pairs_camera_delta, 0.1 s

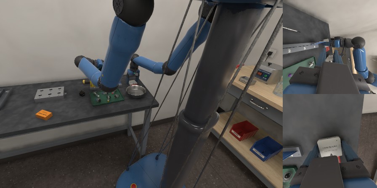R -80 -105 1239, -14 76 64, 88 -19 43, 77. L -241 -183 1049, 57 6 82, 70 -55 -45, 26. Base. Camera 608, 8 -84 -54

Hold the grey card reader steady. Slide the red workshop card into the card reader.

R: position x=+0 y=+0 z=+0 grip=+11 | L: position x=+0 y=+0 z=+0 | base forward=+0 left=+0 turn_left=+0.0
